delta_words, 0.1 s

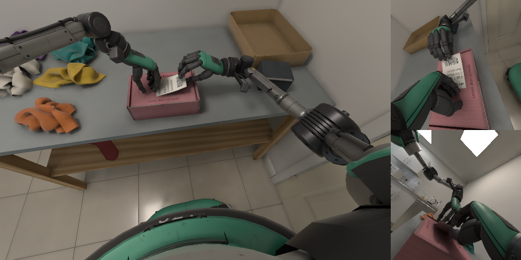R -30 384 435, -85 50 -12, -50 -86 -9, 12, tips 16 34 124, 21 60 125, 4 60 125, -12 61 122, -27 64 109. L -154 408 403, -9 98 -17, -85 -16 -51, 17, tips 15 -32 124, 21 -65 126, 4 -63 126, -12 -62 122, -27 -64 109. Base. Camera 1285, 2 86 50, 100 -2 0

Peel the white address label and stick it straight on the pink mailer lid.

R right 23 down 6 away 4 tipnear 1 tipright 1 close 2t500501500i500500500m500500500r500500500l500499500 L left 2 down 7 near 1 tipnear 1 open 3t500500500i500502499m500493503r500500500l500500500 B500500500
